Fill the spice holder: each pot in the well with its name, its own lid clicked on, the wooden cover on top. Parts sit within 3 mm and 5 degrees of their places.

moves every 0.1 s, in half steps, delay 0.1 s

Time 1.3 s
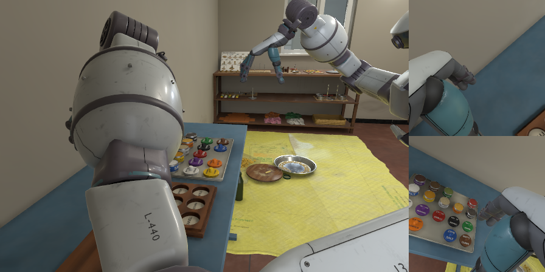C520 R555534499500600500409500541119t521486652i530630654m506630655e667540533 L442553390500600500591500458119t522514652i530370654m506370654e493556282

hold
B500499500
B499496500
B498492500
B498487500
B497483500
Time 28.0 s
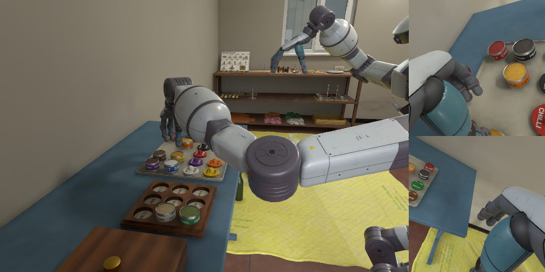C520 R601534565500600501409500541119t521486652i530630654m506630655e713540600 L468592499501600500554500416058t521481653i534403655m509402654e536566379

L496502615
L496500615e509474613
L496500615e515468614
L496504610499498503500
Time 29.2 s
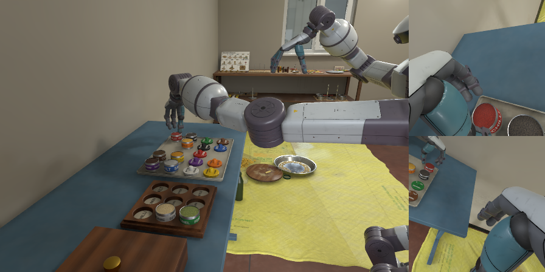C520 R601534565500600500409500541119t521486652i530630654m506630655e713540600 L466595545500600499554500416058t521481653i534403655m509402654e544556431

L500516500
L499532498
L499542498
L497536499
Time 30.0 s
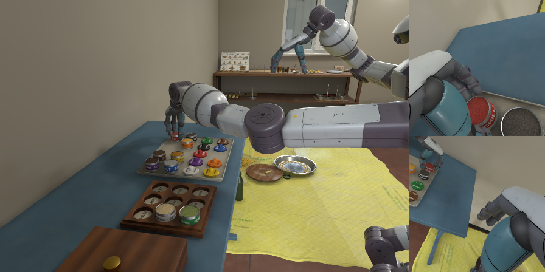C520 R601534565500600500409500541119t521486652i530630654m506630655e713540600 L465603544500600500554500416058t521481653i534403655m509402654e545561431

Lt500494500i500506500m500505500
Lt500491500i500509500m500508500
Lt500495500i500506500m500505500
Lt500496500i500506500m500505500
Lt501498500i499503500m500501500
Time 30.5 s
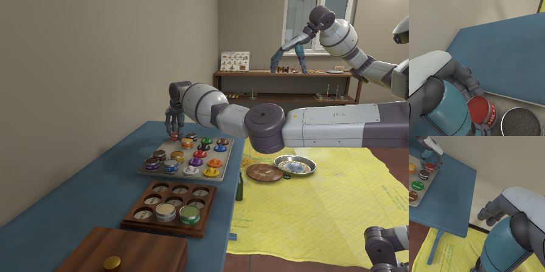C520 R601534565500600500409500541119t521486652i530630654m506630655e713540600 L465603544500600500554500416046t521476653i534409655m509409655e545561431

Lt501491499i499505499m500503499
Lt502485497i499507498m500506498
Lt502483497i499508498
Lt501482496i499510498m499508498
Lt501483497
hold
Lm500508498
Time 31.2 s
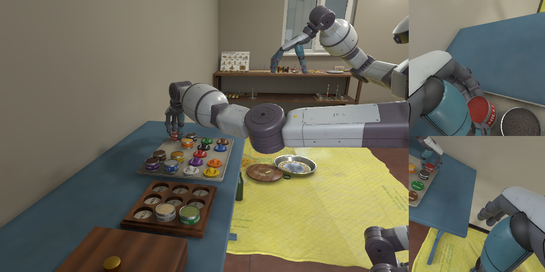C520 R601534565500600500409500541119t521486652i530630654m506630655e713540600 L465603544500600500554500416044t521474653i534410655m509410654e545561431

L500496500
L499478498
L498458494
L498440471e481476464
L496438443e472484435
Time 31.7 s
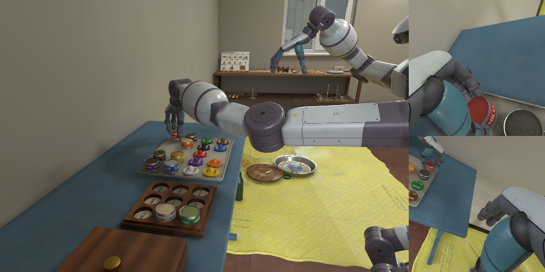C520 R601534565500600500409500541119t521486652i530630654m506630655e713540600 L465599544500600500554500416044t521474653i534410655m509410654e544559430

L492454407e466502400
L489476388e469518387
L488494376e474524376
L491500377e482524381
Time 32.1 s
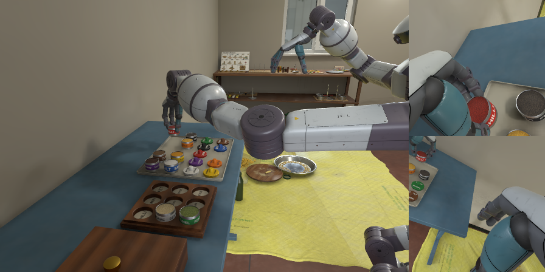C520 R601534565500600500409500541119t521486652i530630654m506630655e713540600 L464589528499600500555500416044t521474653i534410655m509410654e538559412

L491500377e488522383
L491500377e494518389
L490500375e498516391
L490500375e504512392
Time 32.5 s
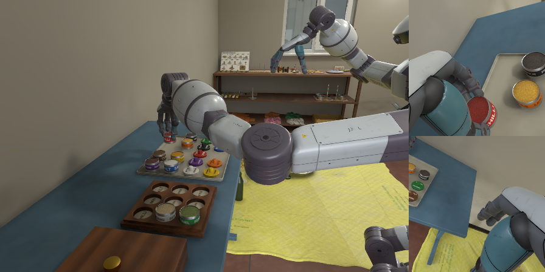C520 R601534565500600500409500541119t521486652i530630654m506630655e713540600 L463589504499600500554501416044t521474653i534410655m509410654e536563388

L491502377e507510397
L490500378e513506399
L491502377e516506401
L488500376e520504403
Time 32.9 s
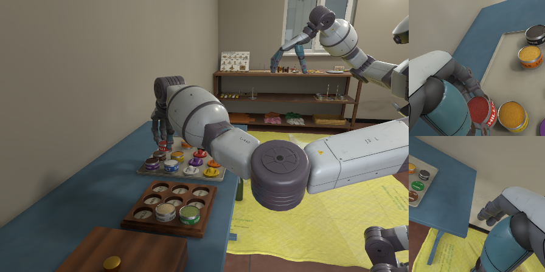C520 R601534565500600500409500541119t521486652i530630654m506630655e713540600 L461589482499600500554501416044t521474653i534410655m509410654e537565367

L490500378e522502409
L490500378e526500411
L490500378e526498416
L491500377e529496417
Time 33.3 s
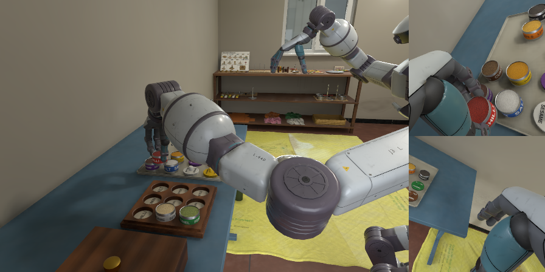C520 R601534565500600500409500541119t521486652i530630654m506630655e713540600 L459589454499600500554500416044t521474653i534410655m509410654e542566348

L492500378e531494420
L491498380e533492423
L491500380e536490427
L491500380
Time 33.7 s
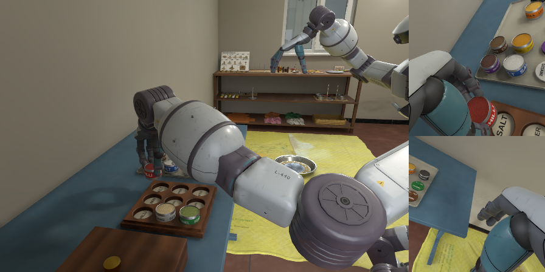C520 R601534565500600500409500541119t521486652i530630654m506630655e713540600 L458589429499600500554500416044t521474653i534410655m509410654e549565331

L491502387
L491506398
L494510421
L497510447
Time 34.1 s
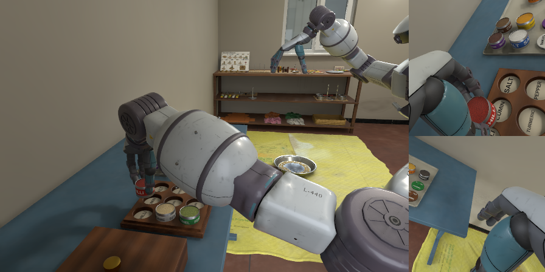C520 R601534565500600500409500541119t521486652i530630654m506630655e713540600 L456590406500600500554500416044t521474653i534410655m509410654e556564318

L498506475
hold
hold
hold
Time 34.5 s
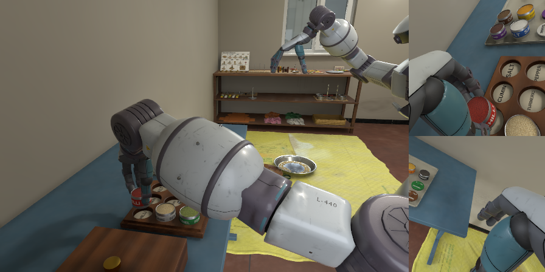C520 R601534565500600500409500541119t521486652i530630654m506630655e713540600 L456591399500600500554500416044t521474653i534410655m509410654e558564315

L500516500
L500532500
L500542500
L497536499e506504494
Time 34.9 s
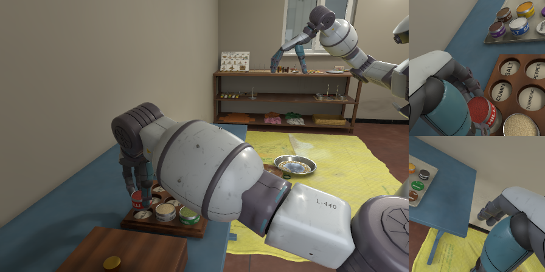C520 R601534565500600500409500541119t521486652i530630654m506630655e713540600 L456594399500600500554500416044t521474653i534410655m509410654e559565315

L500532500
L500524500t500483496
L502518499
hold
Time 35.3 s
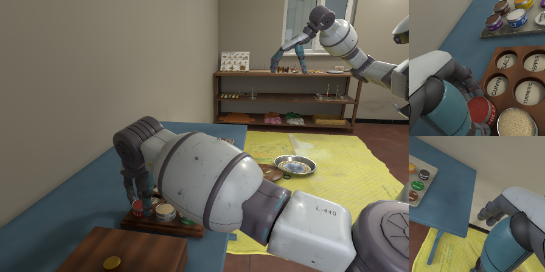C520 R601534565500600500409500541119t521486652i530630654m506630655e713540600 L456601399500600500554500416044t521474653i534410655m509410654e559566314

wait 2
Lt501487498i499507499m500506499
Lt500496500i500503500m500502500
Lt500501500i500499500m500499500
hold
Li500499500m500499500
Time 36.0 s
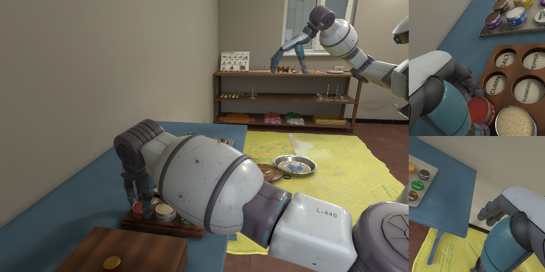C520 R601534565500600500409500541119t521486652i530630654m506630655e713540600 L456602399500600500554500416046t520476653i534409655m509409655e560566314

Lt500501500i500499500m500499500
Lt500503500i500497500m500497500
Lt500505500i500495500m500495500
Lt500503500m500497500
Lt501501500
L498496501t501500500
L499480503t501502500i499498500m500498500
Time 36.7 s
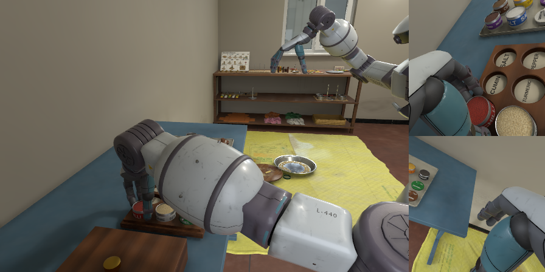C520 R601534565500600500409500541119t521486652i530630654m506630655e713540600 L456602399500600500554500416056t520480653i534404655m509404655e560566314

L498460508
L499450534
L497456564
L494474597500502500500
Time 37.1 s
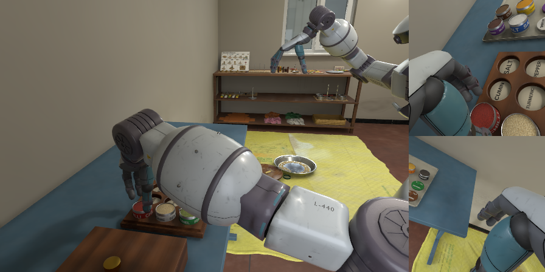C520 R601534565500600500409500541119t521486652i530630654m506630655e713540600 L455595401500600500555500416059t521482653i533402655m509402655e558565316

L491490614
L492500623e457506581
L492500623e460500581
L491498621
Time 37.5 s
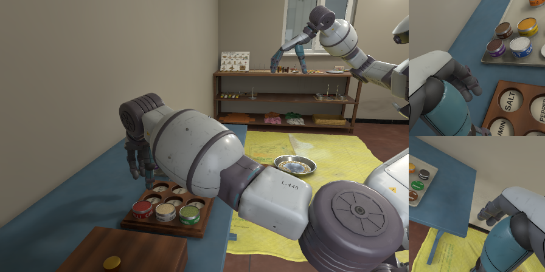C520 R601534565500600500409500541119t521486652i530630654m506630655e713540600 L454592423500600500554500416059t521482653i533402655m509402655e549566330

L491500621
L491502621
L492502620
L493504614e477494589
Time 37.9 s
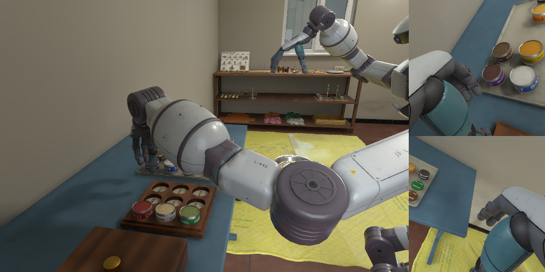C520 R601534565500600501409500541119t521486652i530630654m506630655e713540600 L451592448500600500554499416059t521482653i533402655m509402655e542566349

L493508603e481494581
L493512576e488498563
L497518550
L498512523
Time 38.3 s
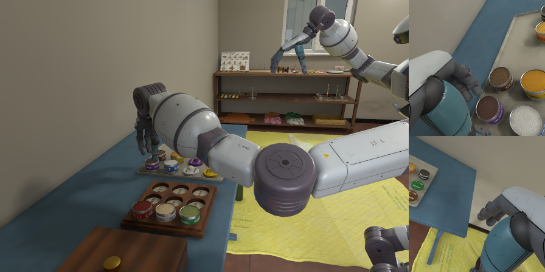C520 R601534565500600500409500541119t521486652i530630654m506630655e713540600 L450593468500600499554499416059t521482653i533402655m509402655e538565366

hold
hold
hold
L500516500
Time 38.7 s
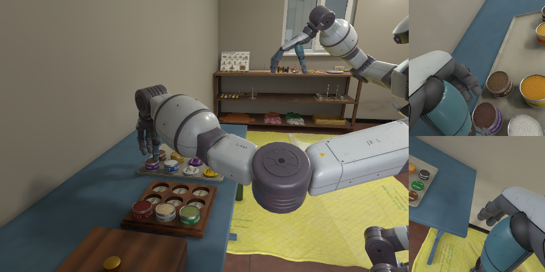C520 R601534565500600500409500541119t521486652i530630654m506630655e713540600 L450595471500600500554500416059t521482653i533402655m509402655e537566368

L500532500
L499540498
L499534498
L500520500
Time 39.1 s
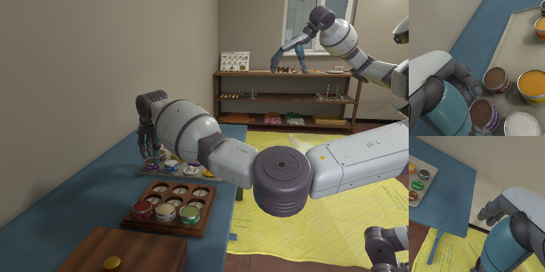C520 R601534565500600500409500541119t521486652i530630654m506630655e713540600 L449600471500600500554500416059t521482653i533402655m509402655e538568368

hold
hold
Lt501498500i500502500m500502500
Lt501494500i500506500m500506500
Lt500491500i500509500m500509500
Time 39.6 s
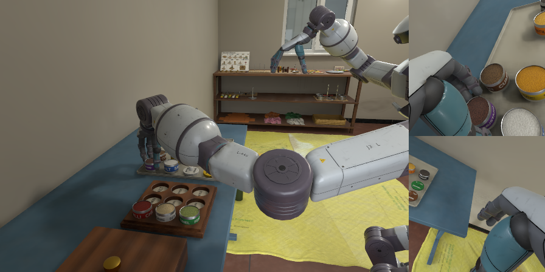C520 R601534565500600500409500541119t521486652i530630654m506630655e713540600 L449602471500600500554500416059t521482653i533402655m509402655e538570368

Lt500490500i500506500m500505500
Lt500497500i500506500m500505500
Li500502499m500502499
Lt501493498i500506498m500505498
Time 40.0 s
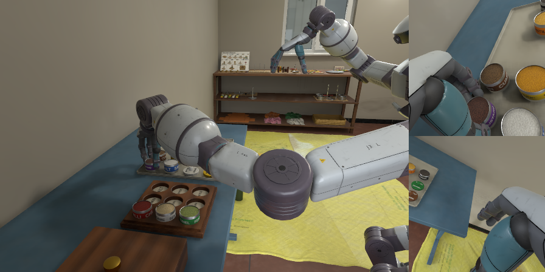C520 R601534565500600500409500541119t521486652i530630654m506630655e713540600 L449602471500600500554500416046t521475653i534409655m509409655e538570368

Lt501485497i499507498m500507497
Lt501483497i499507499
L500500500i499508499m500507498
hold
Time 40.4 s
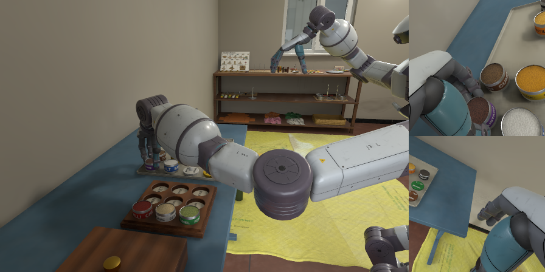C520 R601534565500600500409500541119t521486652i530630654m506630655e713540600 L449603471500600500554500416044t521475653i533410654m509411654e538570368

hold
L500482500
L502462496
L512442482
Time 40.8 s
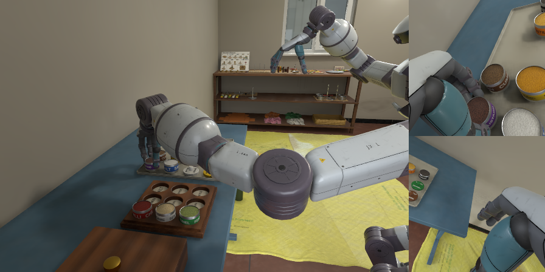C520 R601534565500600500409500541119t521486652i530630654m506630655e713540600 L449601471500600500554500416044t521475653i534411654m509410654e538569368

L527438461e503476450
L541450435e513484417
L554470415
L559490404
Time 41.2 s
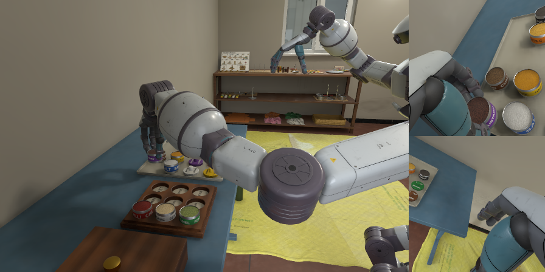C520 R601534565500600500409500541119t521486652i530630654m506630655e713540600 L456590462499600500554500416044t521475653i534411654m509410654e539565359

L562496405
L562500405
L562502405e547496393
L562500405e551488395
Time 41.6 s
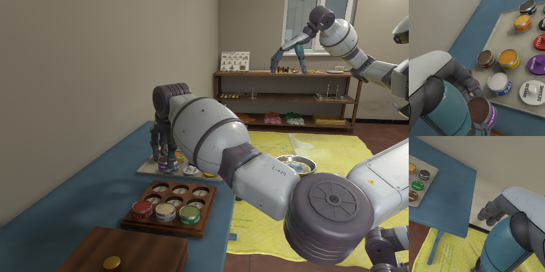C520 R601534565500600500409500541119t521486652i530630654m506630655e713540600 L467589445499600500554501416044t521475653i534411654m509410654e547567337

L562500405e555486397
L562500405501500497500t502484497e558482402
L560502406e564478404
L557502412e563474414
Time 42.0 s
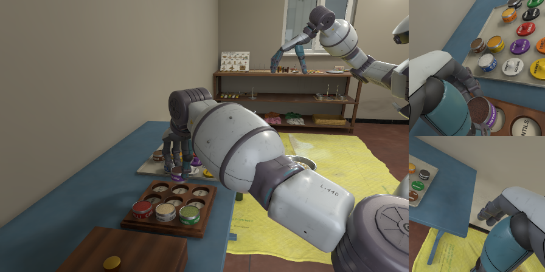C520 R601534565500600500409500541119t521486652i530630654m506630655e713540600 L481589424499600500554501416044t521475653i534411654m509410654e558564316

L551506421e561470422
L538510442e548476442
L524512460
L511508481
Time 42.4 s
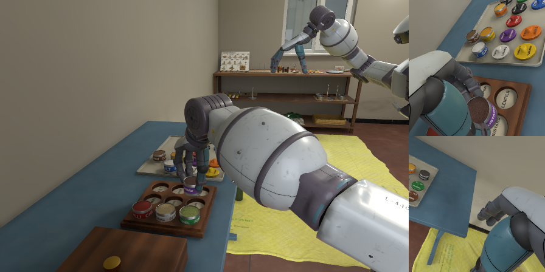C520 R601534565500600500409500541119t521486652i530630654m506630655e713540600 L490590410499600500554501416044t522475653i534411655m509410654e571559300

hold
L500500500
hold
L500502500
L500516500
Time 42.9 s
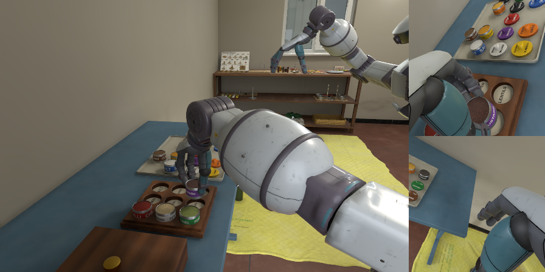C520 R601534565500600500409500541119t521486652i530630654m506630655e713540600 L491591408500600500554500416044t522475653i534411655m509410654e573558298

L500532500
L501540497
L501536497
L500532500
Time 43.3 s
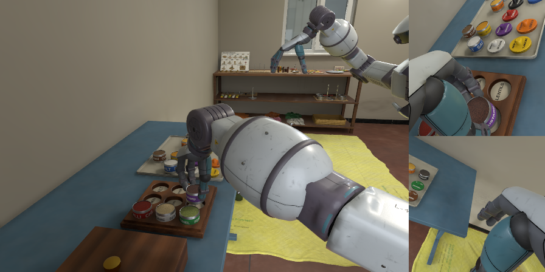C520 R601534565500600500409500541119t521486652i530630654m506630655e713540600 L491596408500600500554500416044t522475653i534411655m509410654e573559297

L501526502
L500518500
hold
hold
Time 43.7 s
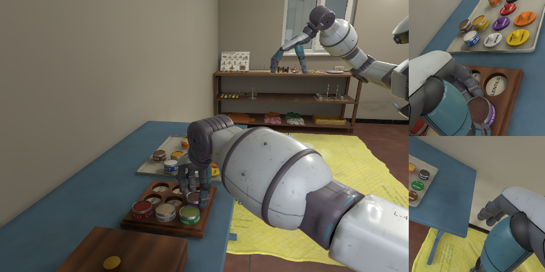C520 R601534565500600500409500541119t521486652i530630654m506630655e713540600 L491602408500600500554500416044t522475653i534411655m509410654e574560297

hold
Lt501488498i499506499m499505499
Lt500496500i500502500m500502500
Lt500501500i500499500m500499500
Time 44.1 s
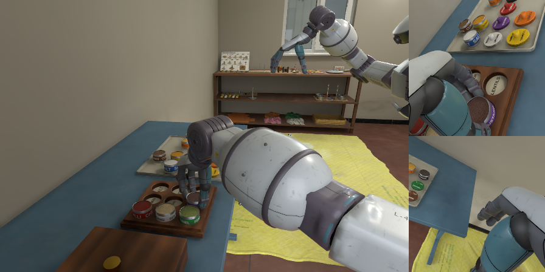C520 R601534565500600500409500541119t521486652i530630654m506630655e713540600 L491602408500600500554500416044t522475653i534410655m509410654e574560297

hold
Lt500501500i500499500
Lt500501500i500499500m500499500
Lt500503500i500497500m500497500
Lt500504500i500496500m500496500
Lt500503500
Lt500501500
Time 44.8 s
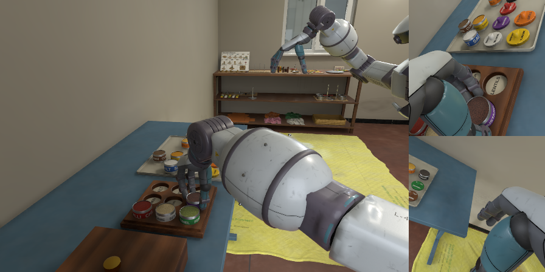C520 R601534565500600500409500541119t521486652i530630654m506630655e713540600 L491602408500600500554500416052t521479653i534406655m509406654e574560297

L500496500i500499500m500499500
L499480503t500502500i500498500m500498500
L498462508m500498500
L493450529m500498500
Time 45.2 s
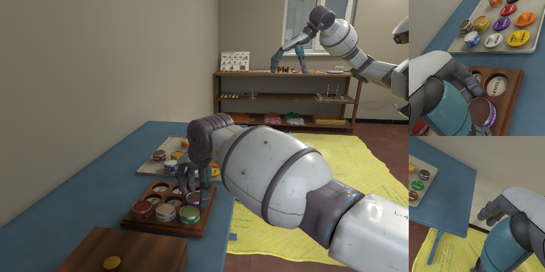C520 R601534565500600500409500541119t521486652i530630654m506630655e713540600 L491600408500600500554500416057t521481653i534404655m509404654e574560297

L487450554
L479466585
L475484605e433524584
L472498614e433524594
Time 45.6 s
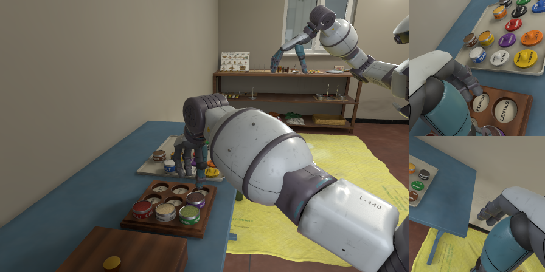C520 R601534565500600500409500541119t521486652i530630654m506630655e713540600 L489591418500600500554500416059t521482653i534403655m509402654e566563305

L472498614e437522598
L474500615e443522599
L474500615e449516598
L473502613
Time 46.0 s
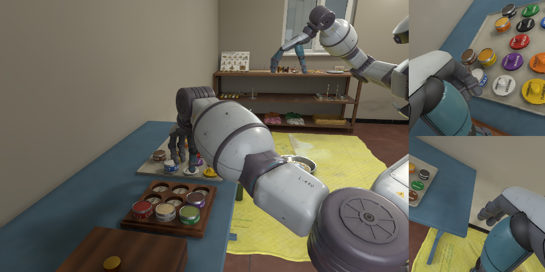C520 R601534565500600501409500541119t521486652i530630654m506630655e713540600 L482591444501600500554500416059t521482653i534403655m509402654e553567325

L472500614
L472502614
L473504613
L475506605
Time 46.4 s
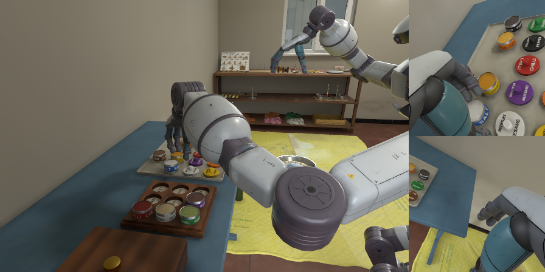C520 R601534565500600501409500541119t521486652i530630654m506630655e713540600 L477591467501600500554499416059t521482653i534403655m509402654e543569347

L477512594e480498587
L483518569e487498561
L490520543
L495518518
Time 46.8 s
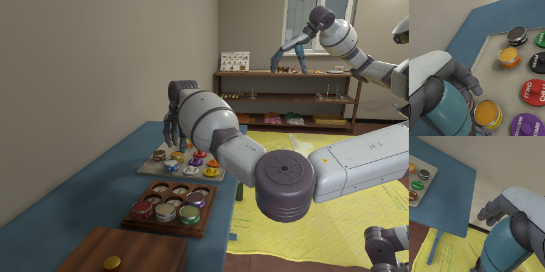C520 R601534565500600500409500541119t521486652i530630654m506630655e713540600 L472593484500600500554499416059t521482653i534403655m509402654e539569365

hold
hold
hold
L500516500
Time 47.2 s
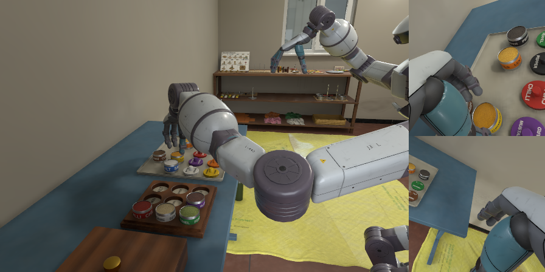C520 R601534565500600500409500541119t521486652i530630654m506630655e712540600 L472595486500600500554500416059t521482653i534403655m509402654e538570367

L499532498
L499540498
L499534498
L500520500
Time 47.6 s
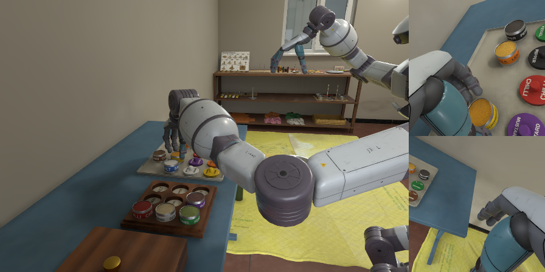C520 R601534565500600500409500541119t521486652i530630654m506630655e713540600 L472600485500600500554500416059t521482653i534403655m509402654e539572366

hold
L500500500
Lt500498500i500502500m500501500
Lt500494500i500506500m500505500
Lt500491500i500509500m500508500
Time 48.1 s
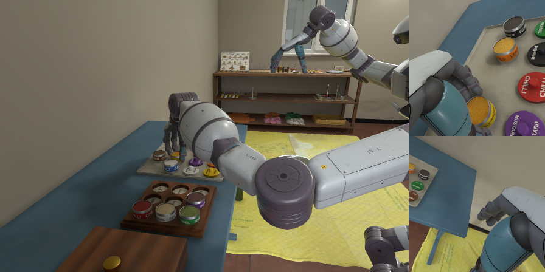C520 R601534565500600500409500541119t521486652i530630654m506630655e713540600 L472603485500600500554500416057t521481653i534404655m509403654e540574366

Lt500490500i500505500m500510500
Lt500496500i500506500m500505500
Lt500499500i499503500m499500500
Lt501493499i499505499m500503499
Lt501485497i499507498m500505498
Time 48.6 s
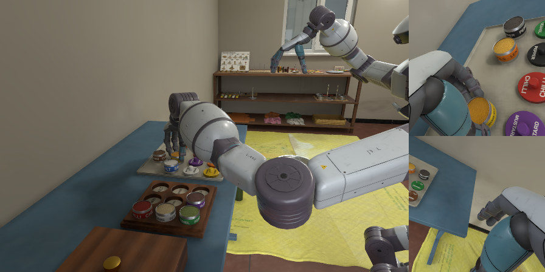C520 R601534565500600500409500541119t521486652i530630654m506630655e713540600 L472603485500600500554500416046t521476654i534410655m509410655e540574366

Lt501483497i499508498m500507498
Lt501483497i499510498m500508498
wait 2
L500482500
L501464497
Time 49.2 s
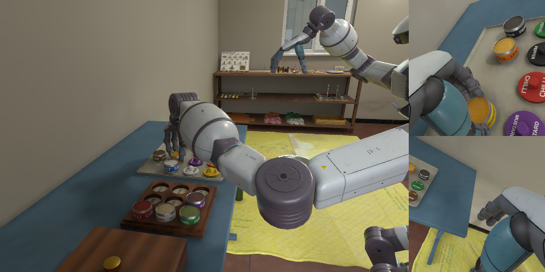C520 R601534565500600500409500541119t521486652i530630654m506630655e713540600 L472603485500600500554500416044t521475653i534411655m509410654e540574366

L501444480
L502440456
L501448425e506474439
L503468402e515482416
